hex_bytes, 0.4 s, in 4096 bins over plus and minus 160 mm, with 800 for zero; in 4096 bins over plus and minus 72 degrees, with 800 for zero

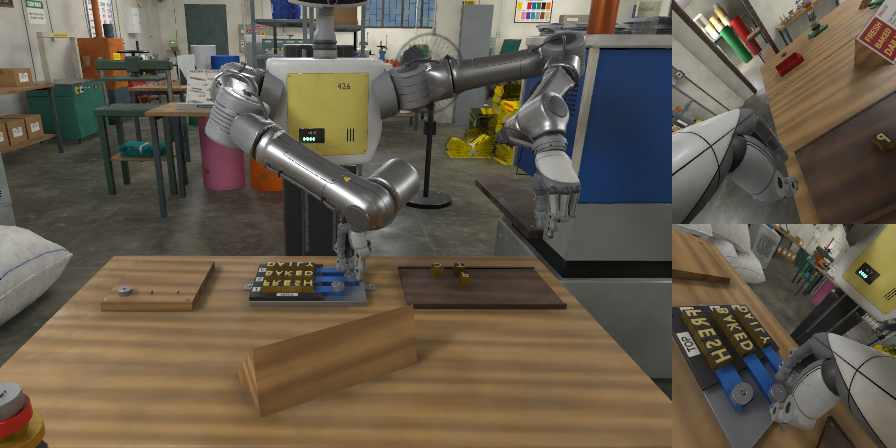R 36 434 930, -1 100 2, -41 -2 91, 30, tips 15 27 134, 26 74 136, 6 74 135, -11 43 71. L 418 346 947, 0 100 0, -6 0 100, 14, tips 15 -29 134, 16 -73 136, 7 -47 80, -11 -43 71. Base. Camera 478, 0 34 94, 100 0 0

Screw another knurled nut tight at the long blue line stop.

7FB7FB847800800800F1381286580B8007988018007A4800800800800800800800800800800DD5800800800800800800800800800800800800800800800
